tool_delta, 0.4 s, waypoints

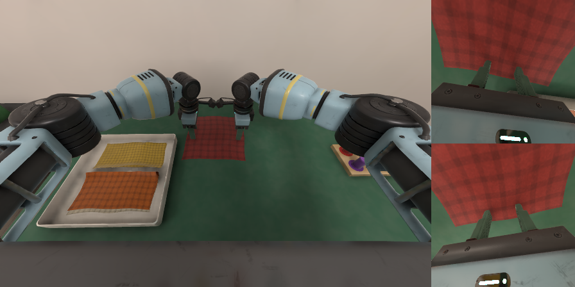R 96 454 419, 0 100 0, 2 0 100, 50. L -95 455 423, -1 100 -1, -2 -1 -100, 49. Base. Head 0 52. Camera 481, 0 79 62, 100 0 0

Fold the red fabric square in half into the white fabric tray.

R500500513500500500500 L500500512500500500500
